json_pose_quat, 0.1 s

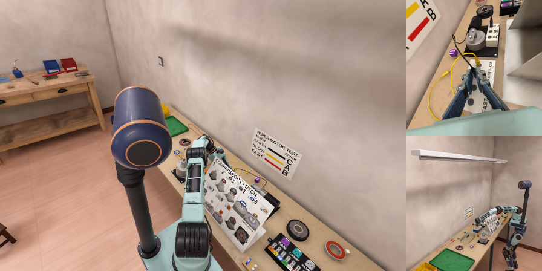R 572 311 92, 32 -69 -65, -92 -39 -4, 11. Base. Camera -166 -258 1048, 52 62 -59, 79 -62 5
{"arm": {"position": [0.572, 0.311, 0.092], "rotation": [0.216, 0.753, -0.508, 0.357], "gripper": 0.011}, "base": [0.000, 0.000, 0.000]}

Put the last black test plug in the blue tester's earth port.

{"arm": {"position": [0.572, 0.311, 0.086], "rotation": [0.217, 0.754, -0.508, 0.356], "gripper": 0.006}}
